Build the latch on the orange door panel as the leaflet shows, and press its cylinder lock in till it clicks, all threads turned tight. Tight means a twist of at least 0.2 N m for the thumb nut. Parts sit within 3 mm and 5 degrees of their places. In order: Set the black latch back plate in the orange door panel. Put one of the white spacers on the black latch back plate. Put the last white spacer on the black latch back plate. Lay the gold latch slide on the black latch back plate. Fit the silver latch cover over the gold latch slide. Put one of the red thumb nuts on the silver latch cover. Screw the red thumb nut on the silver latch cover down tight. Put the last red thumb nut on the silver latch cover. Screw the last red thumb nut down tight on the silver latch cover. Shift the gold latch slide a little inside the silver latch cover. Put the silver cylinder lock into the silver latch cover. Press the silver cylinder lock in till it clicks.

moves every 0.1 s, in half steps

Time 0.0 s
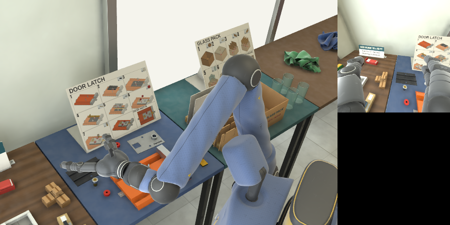C540 R446742486428530563567504574152t500408677i515590678m485590678e568662501

R501498499
R501496499
R501492499e499494501
R503484497e497486500
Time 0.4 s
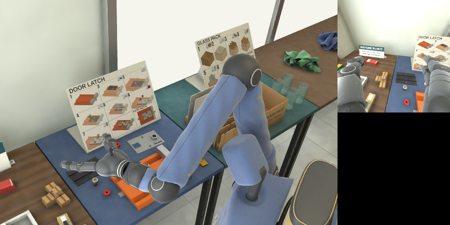C540 R446741486429530563567504574152t500408677i515590678m485590678e568662501

R503478497e497480500
R501474499e497474500
R501466499e497468500
R501460499e497462500
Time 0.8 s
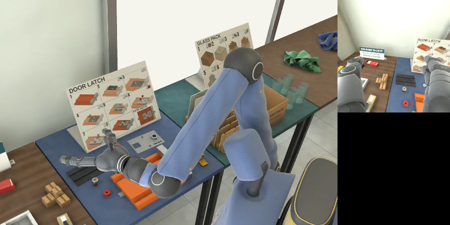C540 R446735486429530563567504574152t500408677i515590678m485590678e568656501

R501454499e499460501
R500448497e500458503
R502446496e501458504
R503452497e500460503
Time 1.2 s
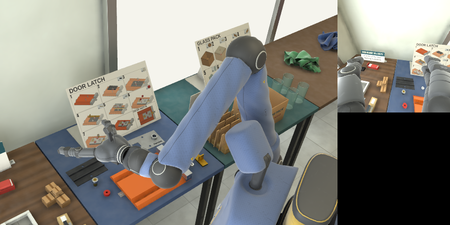C540 R446724486429530563567504574152t500408677i515590678m485590678e568647502

R501458499e499460501
R501460499e497460500
R501460499e497460500
R500458497e497460500
